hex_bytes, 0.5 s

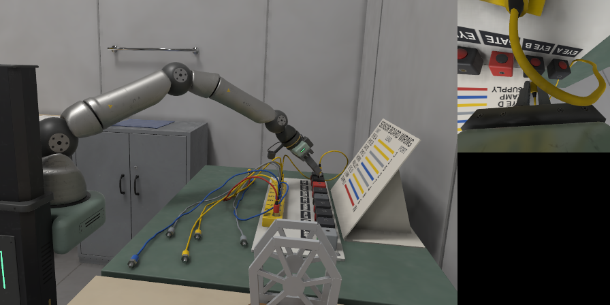R 312 332 1342, 67 74 10, -15 0 99, 14. Base. Camera 413, 1 21 98, 100 -3 0

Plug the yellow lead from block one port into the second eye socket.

8F07FC8C08078627F5FFF800800800
